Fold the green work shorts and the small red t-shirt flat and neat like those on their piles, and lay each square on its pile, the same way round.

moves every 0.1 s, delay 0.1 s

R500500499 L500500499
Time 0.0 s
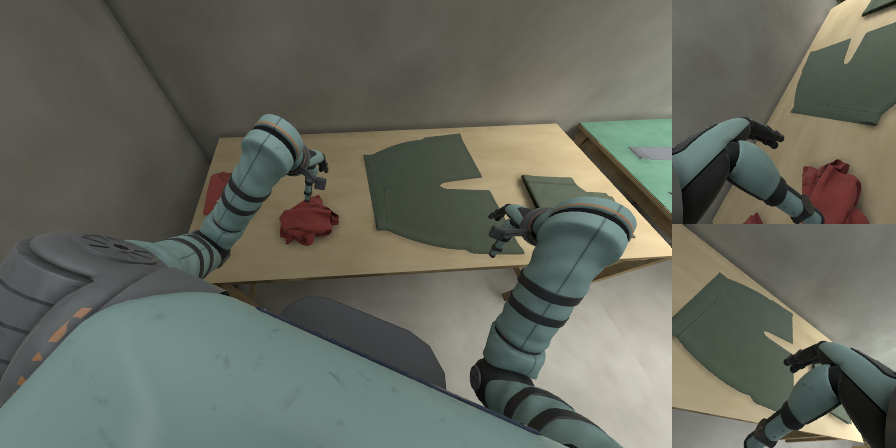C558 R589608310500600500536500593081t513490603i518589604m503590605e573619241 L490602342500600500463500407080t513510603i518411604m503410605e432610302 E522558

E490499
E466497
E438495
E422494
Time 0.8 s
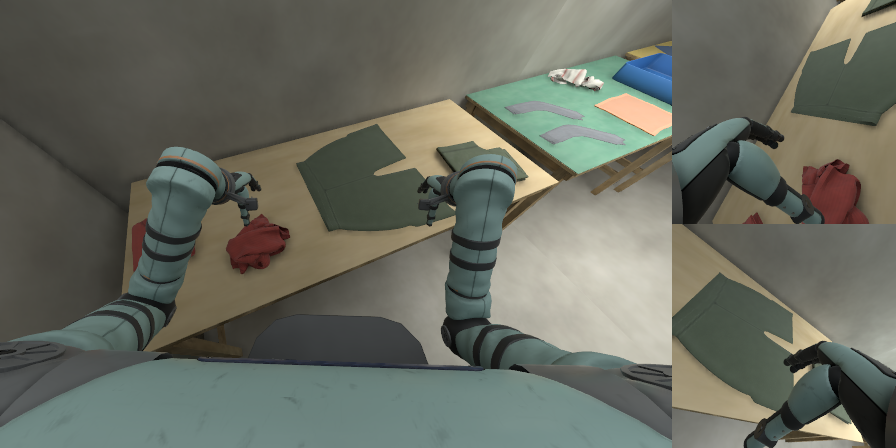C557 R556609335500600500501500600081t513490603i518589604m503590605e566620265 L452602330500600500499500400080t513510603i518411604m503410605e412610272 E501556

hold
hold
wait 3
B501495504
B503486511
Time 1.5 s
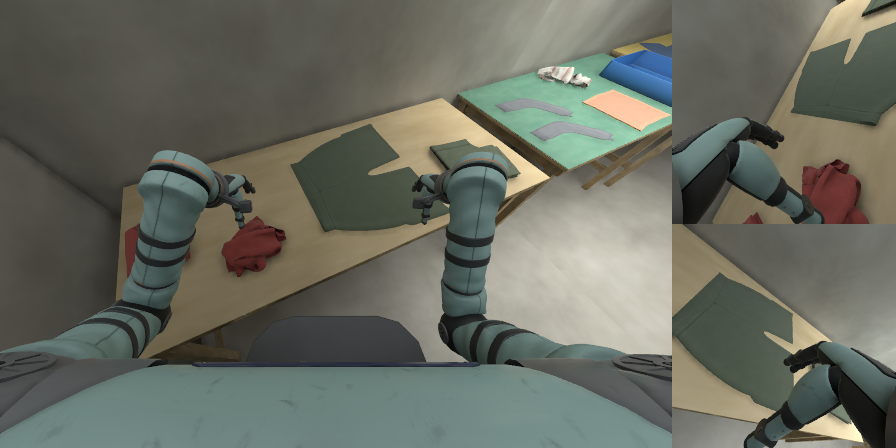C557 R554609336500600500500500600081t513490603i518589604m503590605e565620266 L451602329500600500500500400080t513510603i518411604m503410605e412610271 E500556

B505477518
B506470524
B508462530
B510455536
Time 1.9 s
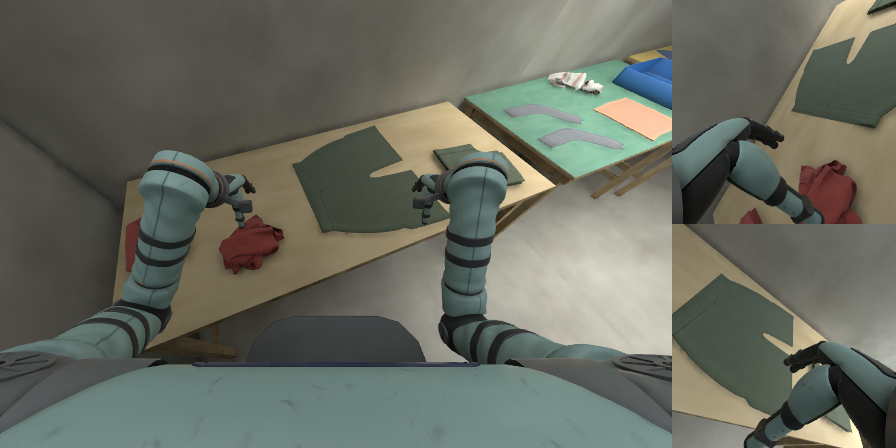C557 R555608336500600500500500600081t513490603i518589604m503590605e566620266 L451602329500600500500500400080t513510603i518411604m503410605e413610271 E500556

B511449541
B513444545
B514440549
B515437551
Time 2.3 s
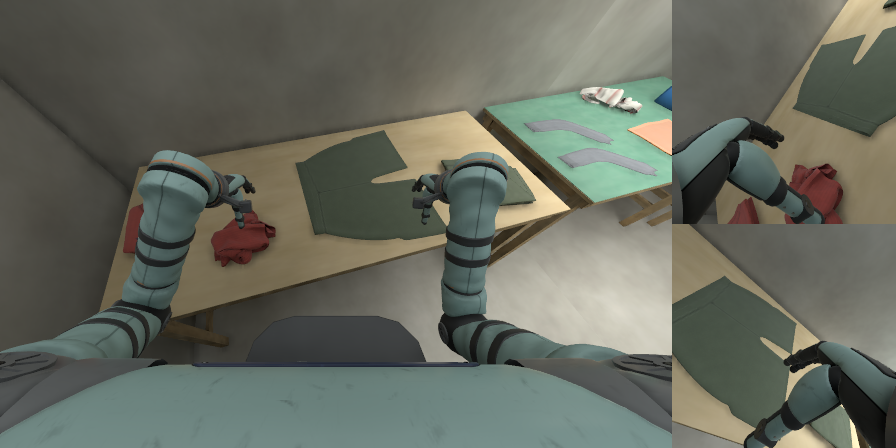C557 R554608336500600500500500600081t513490603i518589604m503590605e566620267 L451602329500600500500500400080t513510603i518411604m503410605e413610271 E500556

B516435552
B516434552
B515435552
B515437551
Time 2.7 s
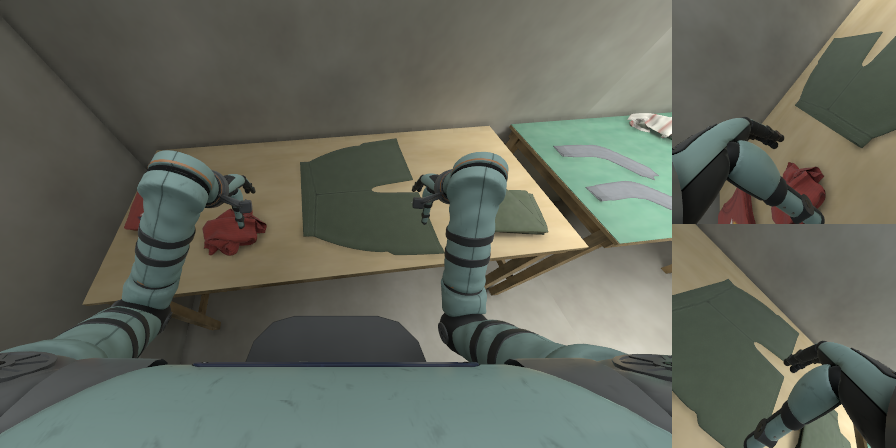C557 R554608336500600500500500600081t513490603i518589604m503590605e565620267 L451602329500600500500500400080t513510603i518411604m503410605e412610271 E500556

B514440549
B513444545
B511449541
B510455536
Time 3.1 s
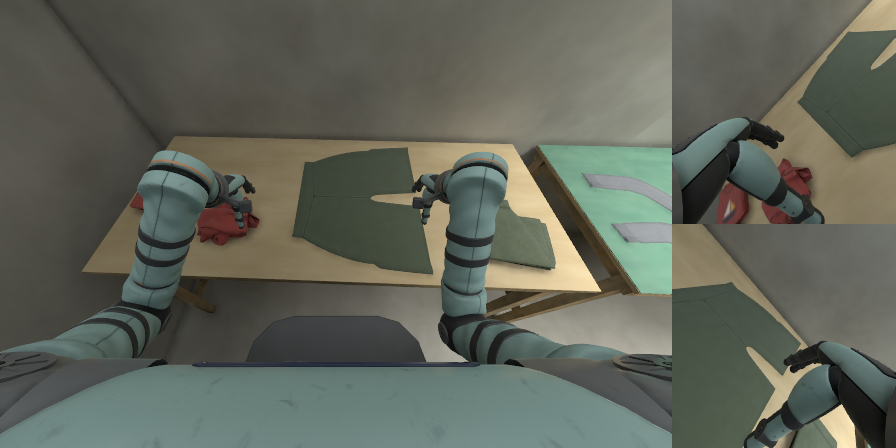C557 R554609336500600500500500600081t513490603i518589604m503590605e565620267 L451602329500600500500500400080t513510603i518411604m503410605e411610271 E500556

B509461531
B507469525
B504478518
B502486511
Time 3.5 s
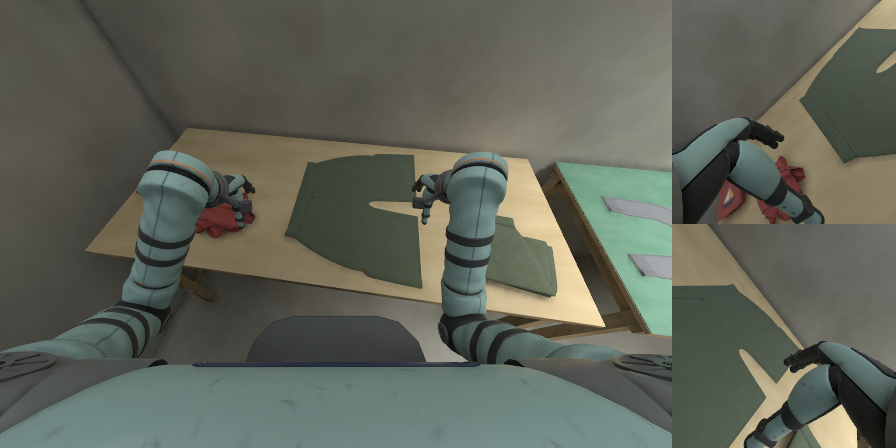C557 R554609336500600500500500600081t513490603i518589604m503590605e564620266 L450602329500600500500500400080t513510603i518411604m503410605e411610270 E500556

hold
hold
hold
hold
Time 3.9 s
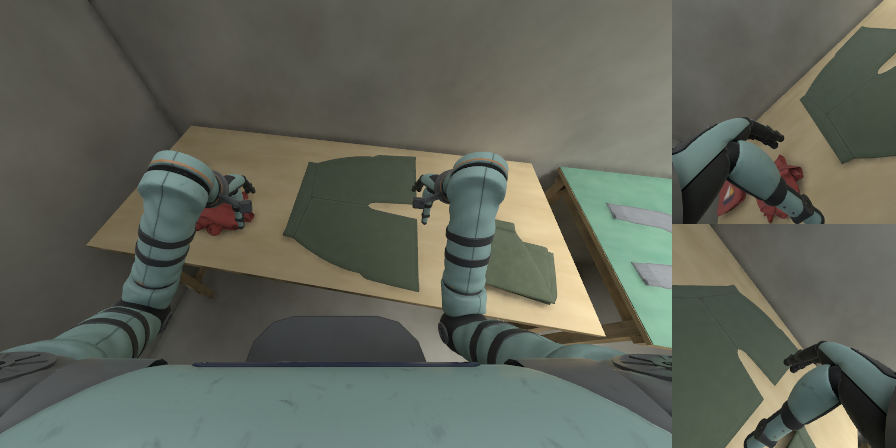C557 R554609336500600500500500600081t513490603i518589604m503590605e565620266 L451602329500600500500500400080t513510603i518411604m503410605e411610271 E500556

hold
hold
hold
hold
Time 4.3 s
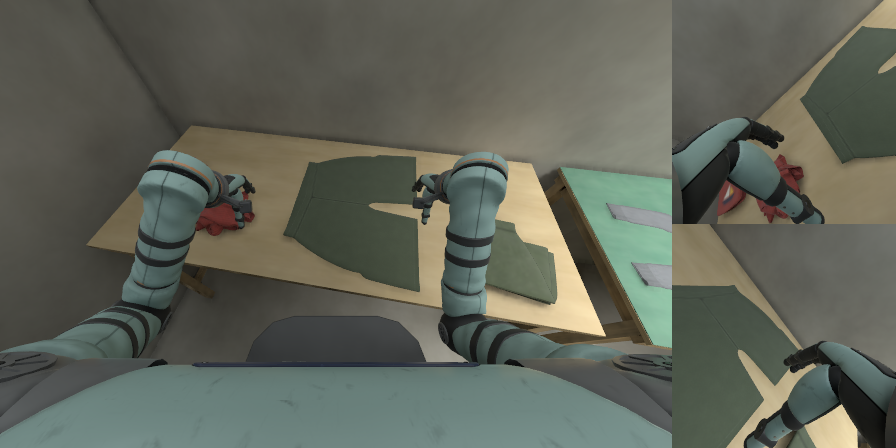C557 R554609336500600500500500600081t513490603i518589604m503590605e565620266 L451602329500600500500500400080t513510603i518411604m503410605e412610270 E500556

hold
R503499507t500505501i500495501m500494500e511497506 L502500507t500495501i500505501m500506500e495494507
R507498515500501500500t500511501i500489501m500489500e522493514 L505499517500501500500t500489501i500511501m500511500e493488514
R510497524500502500500t500511501i500488501m500488500e530488519 L507499526500502500500t500489501i500512501m500512500e500489518
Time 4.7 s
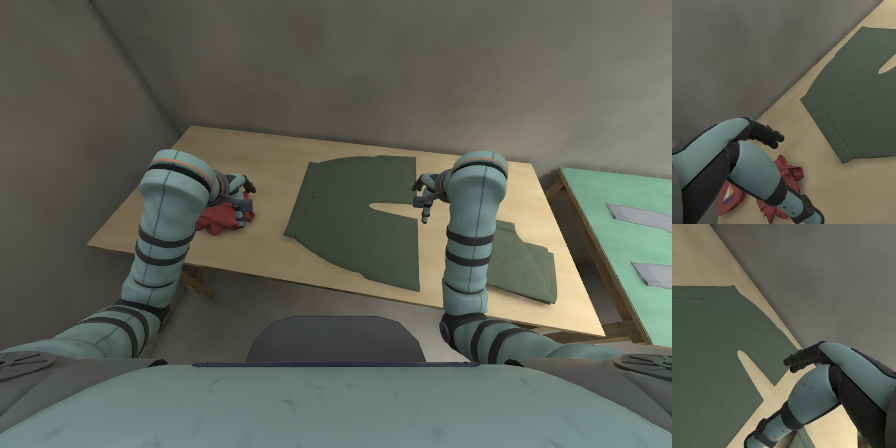C557 R555608338500600500500500600081t513491604i518588605m503588605e568619268 L451602330500600500500500400080t513509604i518412605m503412605e411609272 E500556

R512496530500503500500t500512500i500489500m500488500e528484522 L509499533500503500500t500488500i500511500m500512500e509492520
R515495534500503500500t500504500i500499500m500499500 L511498538500503500500t500496500i500501500m500501500
R515494536501503500500t501516500i500491500m500495500 L511498540501503500500t500484500i500509500m500505500
R515494537501503500500t500503500i500497500m500496500 L511498540501503500500t500497500i500503500m500504500
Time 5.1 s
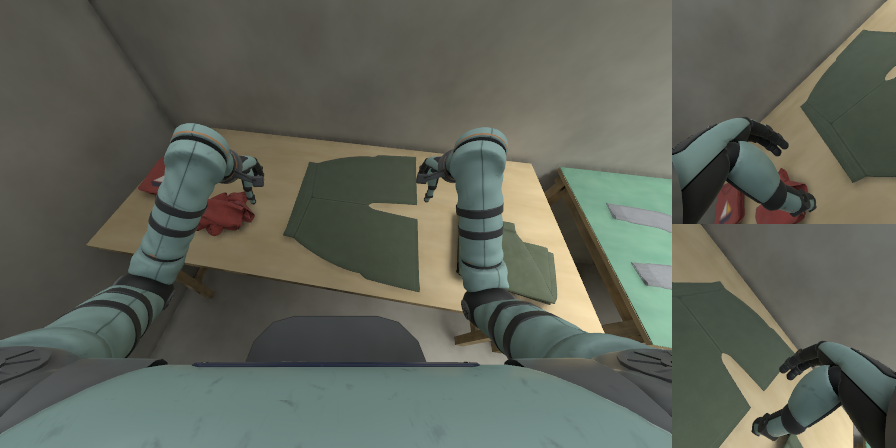C557 R560607350501600499504501600058t513504605i518574606m503575605e578613277 L455601345500600499497499400058t513496605i518425606m504425605e414604281 E500556

R515494537501503500500t500502500 L511498540501503499500t500498500
R515493538501503500500t500506499i500496499m500496499 L511498541501503499500t500492499i500505500m500504500
R515493537501502500500t500499500i500500499m500499500 L511497541501503500500t500501500i500500499m500501500
R516494537501503500500i500501500 L511497541502503500500i500499500
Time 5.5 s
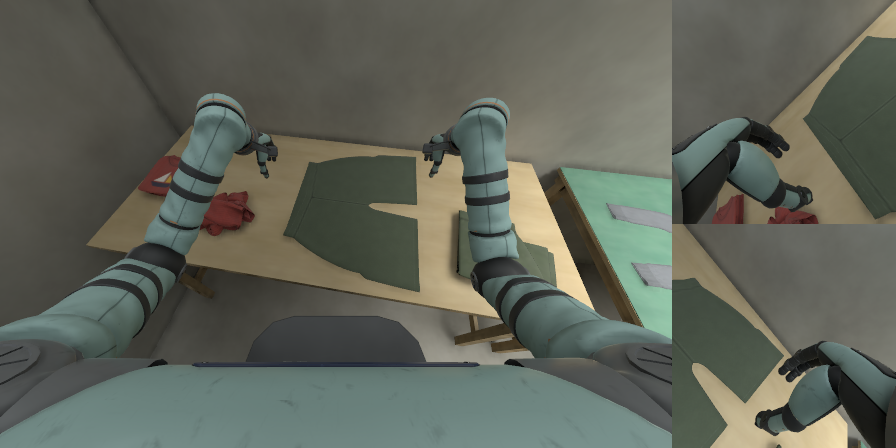C557 R566604368500600499508501600048t513510605i518570605m504571605e581604288 L460601363500600499492499400047t513489605i518430606m504429605e419597292 E500556

R516494537502503500500 L511498540502503500500
R515494537502503500500 L511498540501503500500t500503500i500499500
R514494537501503500500 L511498540501503500500
R514494535501503500500t500499500 L510498538
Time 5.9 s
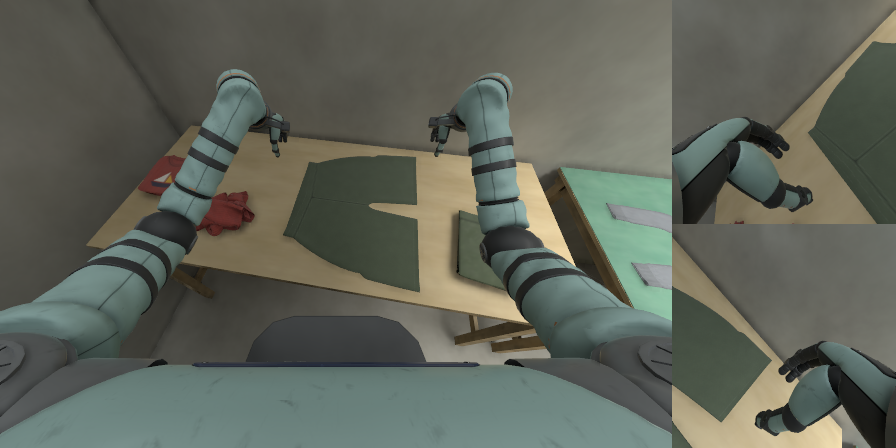C557 R573601385500600499513501599049t513509605i518571605m504571605e583592298 L464600382500600499487499401049t513491605i518429606m504429605e426587302 E500556

R513494531 L509498534501502499500
R511495524501502499500 L507498527501503500500
R507497517 L506498519
R503498509 L503499509
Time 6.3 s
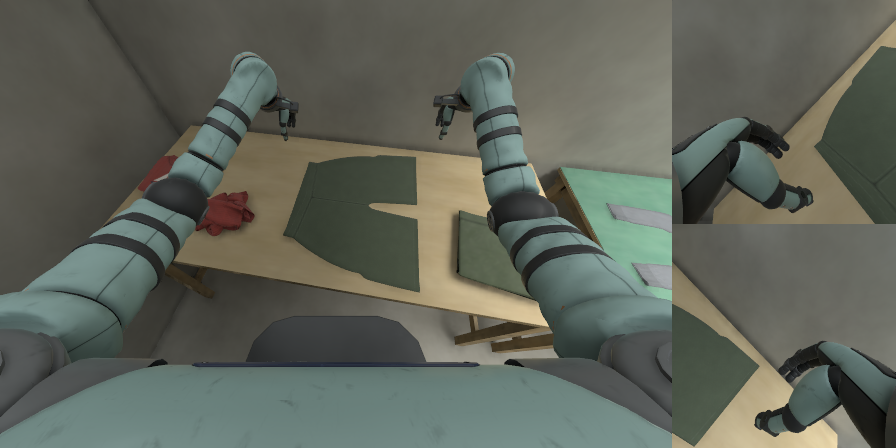C557 R579599398500600499517501599050t513508605i518571605m504571605e582579306 L468599397500600499484499401050t513492605i518429605m504429605e435575310 E500556

hold
L500500499
hold
hold
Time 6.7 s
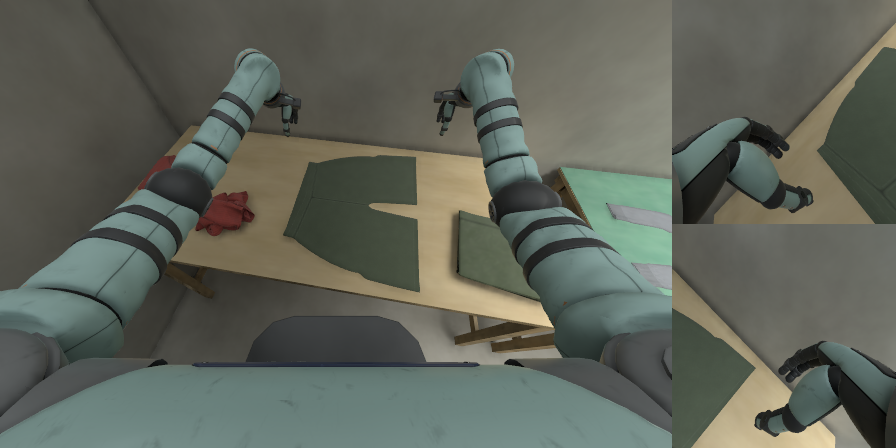C557 R580598401500600500517500599050t513508605i518571605m504571605e582576308 L469599400499600500483499401050t513492605i518429605m504429605e437573312 E500556

hold
hold
R499500498
L500500498
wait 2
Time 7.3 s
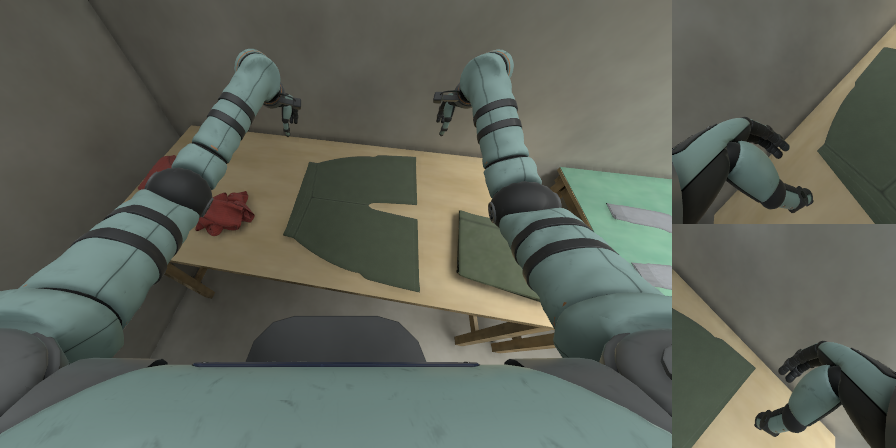C557 R580598401500600500517500599050t513508605i518571605m504571605e582576308 L469599400500600500483500401050t513492605i518429605m504429605e437573311 E500556

hold
R499502499 L500502498
R499507499e499508501 L500507498e501510500
R500512499e499516501 L499512499e501517501
R500517499e499522502 L499517500e501522502
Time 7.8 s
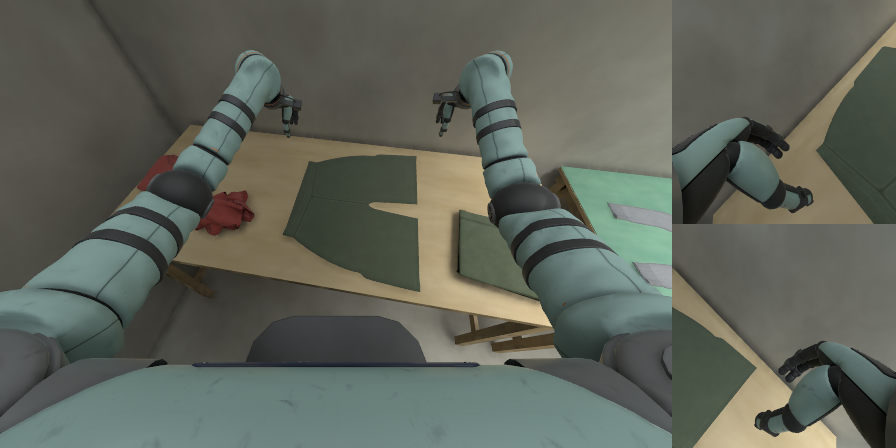C557 R580599401500600500517500599050t513508605i518571605m504571605e581576308 L469599399500600500483500401050t513492605i518429605m504429605e437573311 E500556

R500519499e499524502 L500519500e501524502
R500524499e498526502 L500523499e500527501
R500527499e498527501 L500527499e500528501
R500524499e499526502 L500524499e500526502
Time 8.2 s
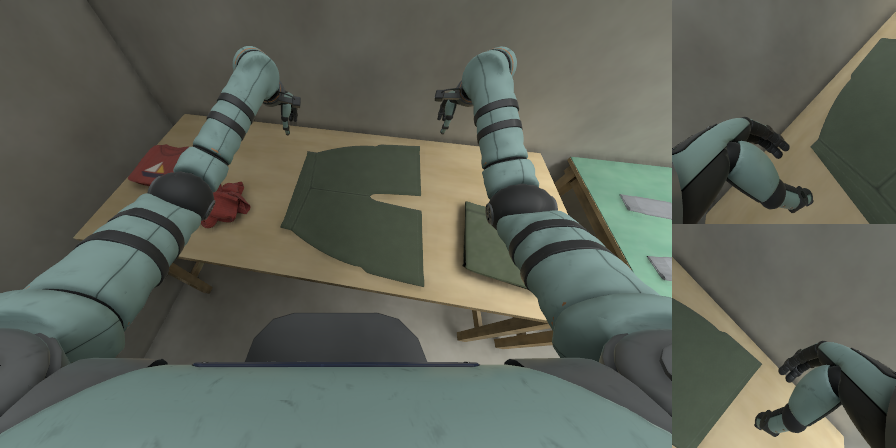C558 R580600398500600500517500599050t513508605i518571605m504571605e581577306 L469600397500600500483500401050t513492605i518429605m504429605e437574309 E500556

R500520499e500524503 L500520499e500525503
R499519499e500524503 L499519499e499525503
R500518499e500524503 L499519499e499524503
R500519499e499524503 L500520499e500524503
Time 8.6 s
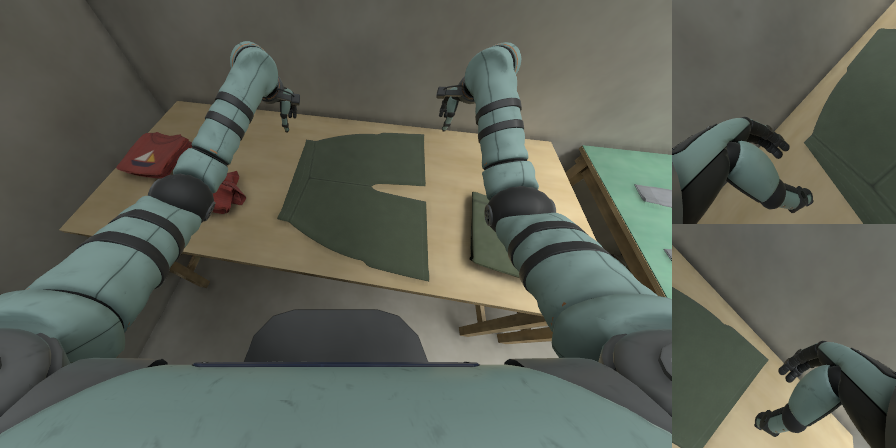C560 R580600395500600500517500599050t513508605i518571605m504571605e581580303 L469600394500600500483500401050t513492605i518429605m504429605e437577307 E500556

R500519499e499524503 L500519499e500524503
R500518498499500500500e500524504 L500518499e499524504
R499520499e500525504 L500520499e499526504
R499520499e499526504 L499520499499500500500e500526504
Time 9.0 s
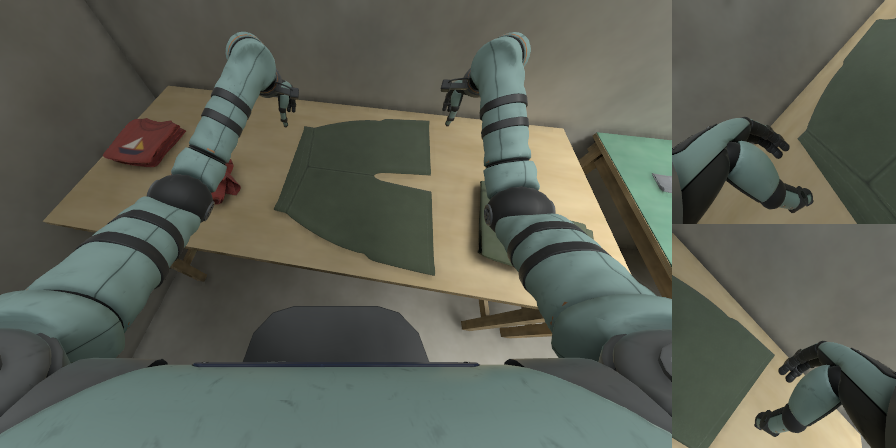C561 R580599391500600499517501599050t513508605i518571605m504571605e581581301 L469599391500600500483500401050t513492605i518429605m504429605e436578304 E500556

R500520499e499527503 L500520499e500526504
R500520499e499527504 L500519499e499527504
R499520499e499527504 L500520499e499528504
R499520499e499527504 L500521499e499528504
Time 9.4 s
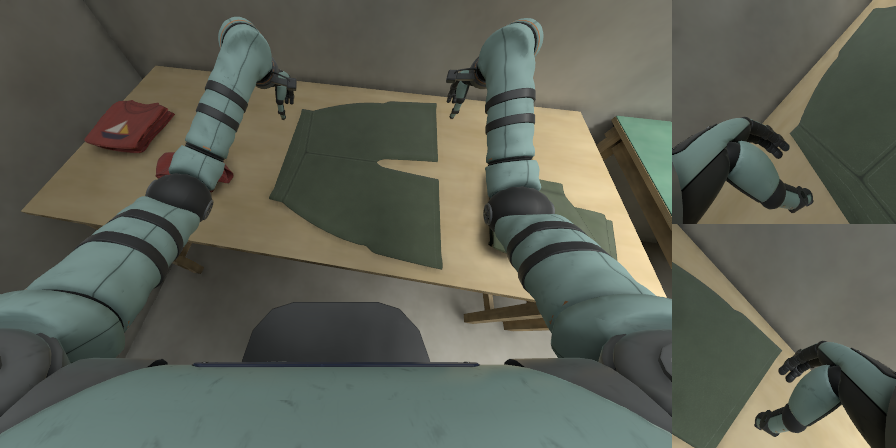C564 R580598387500600499517501599050t513508605i518571605m504571605e580583297 L469598386500600499483499401050t513492605i518429605m504429605e436580301 E500556

R500520499e499527504 L500520499e499528504
R500520499e499528505 L500519499e500528505
R500520499e498529505 L500520499e500529505
R500521499e498529505 L500522499e500530505
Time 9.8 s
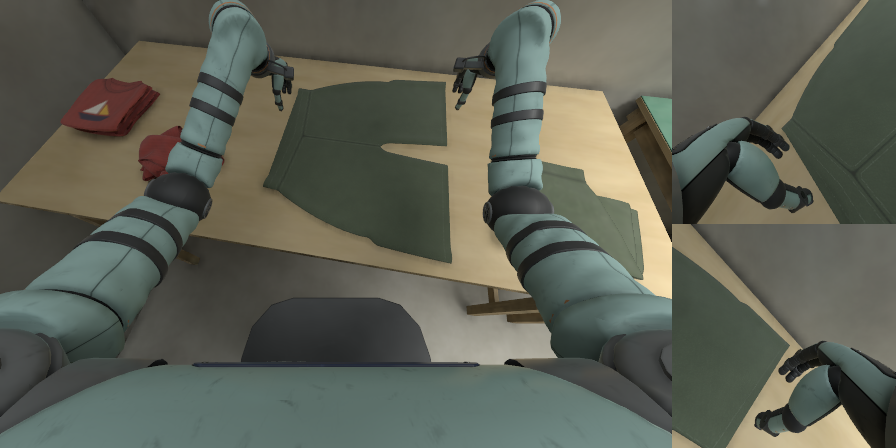C566 R580596381500600499517501599050t513508605i518571605m504571605e580585294 L469596380500600499483499401050t513492605i518429605m504429605e436582298 E500556

R500519499e498528506 L499520499e500529505
R500518499e497528506 L499518498e500529506
R500518499e496529507 L500518498e501529506
R500516499e495528508 L500515499e502528507
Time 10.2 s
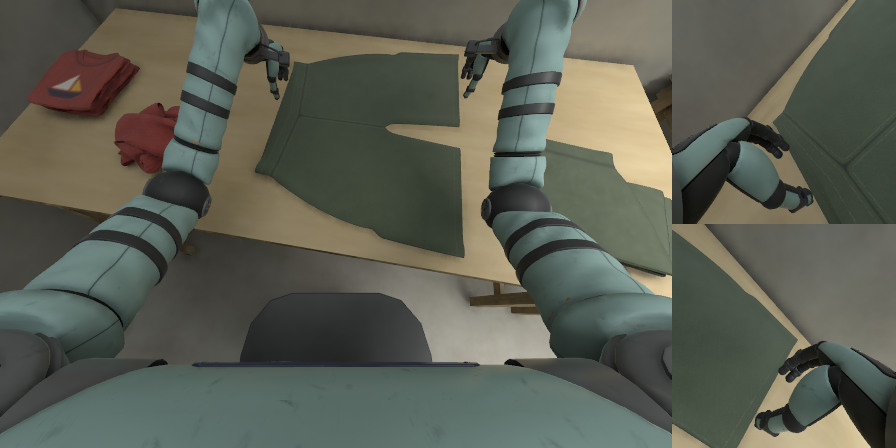C569 R580593375500600499517501599050t513508605i518571605m504571605e579586290 L469594374500600499483499401050t513492605i518429605m504429605e436583294 E500556

R499511499501500500500e494525509 L500510499501500500500e503525508
R499505498e494516506 L500505499e502516505
R500500498e496506503 Le502506502
R500498498 L500499498
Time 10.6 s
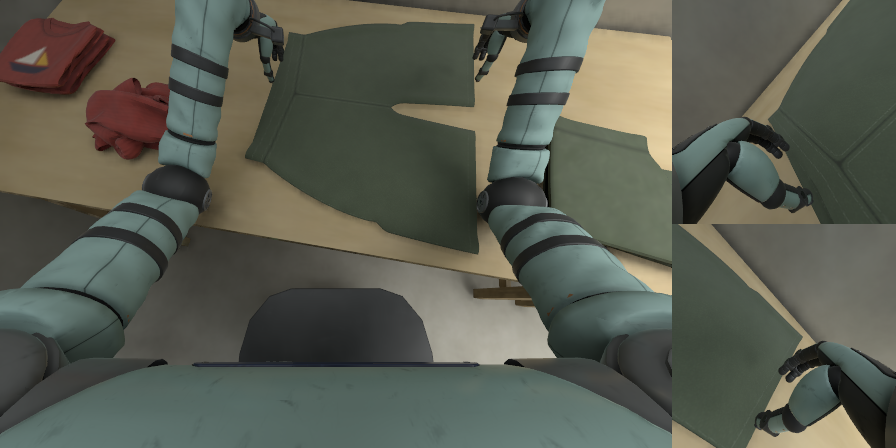C572 R580588369500600500517500599050t513508605i518571605m504571605e577588287 L469588368500600500483500401050t513492605i518429605m504429605e437585291 E500556

hold
hold
hold
hold
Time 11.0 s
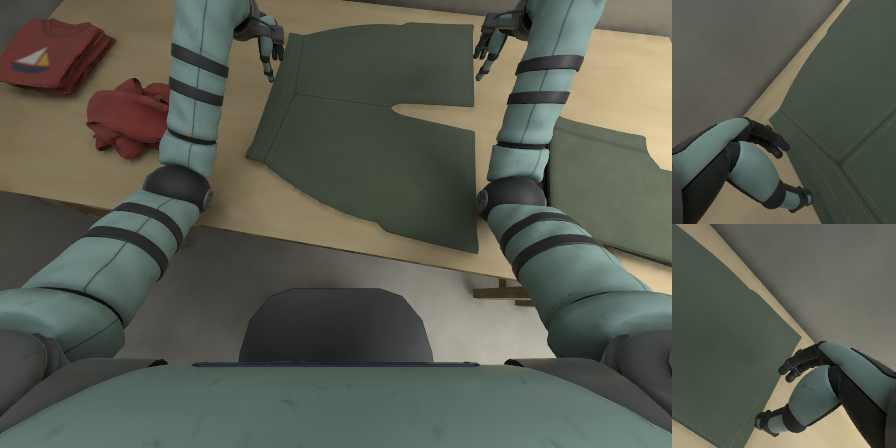C572 R580588370500600500517500599050t513508605i518571605m504571605e576588288 L469588369500600500483500401050t513492605i518429605m504429605e437585292 E500556

Re515498497
Re534492495
Re543486494
R500501499e544480493
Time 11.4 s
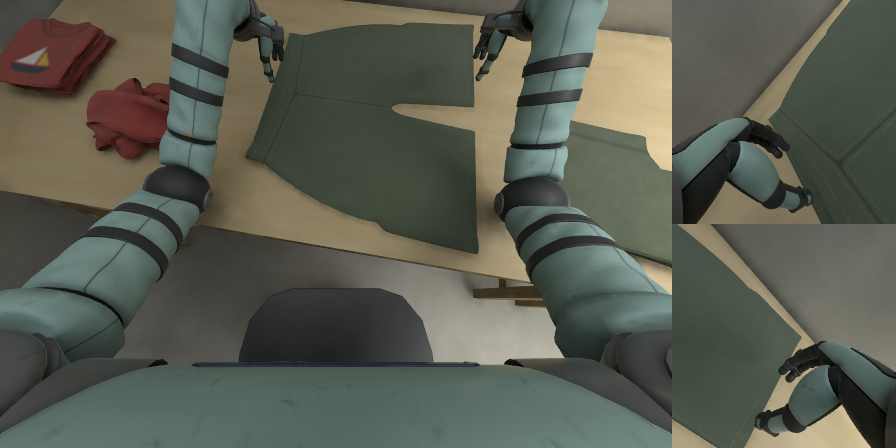C572 R580588370501600500517500599050t513508605i518571605m504571605e583586287 L469588369500600500483500401050t513492605i518429605m504429605e437585292 E500556

Re542475494
Re538470494
Re534467495
Re529463496
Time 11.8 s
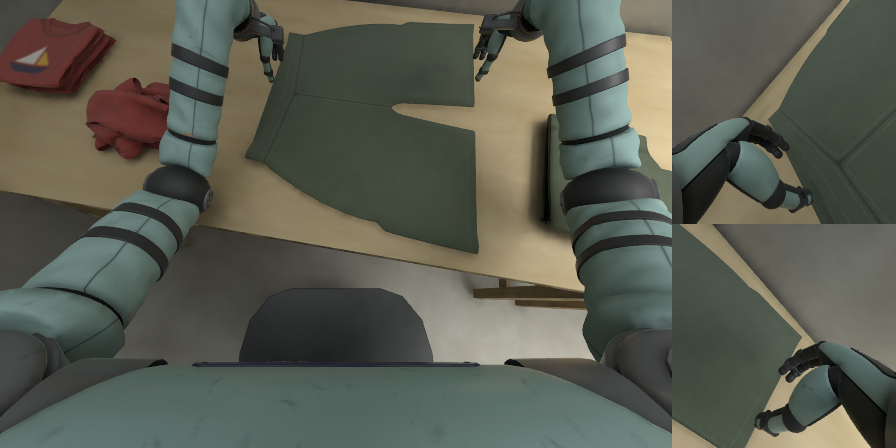C572 R580588370501600500517500599050t513508605i518571605m504571605e601576285 L469588369500600500483500401050t513492605i518429605m504429605e437585292 E500556

R500501499e522466497
R500500499e512479498
hold
hold
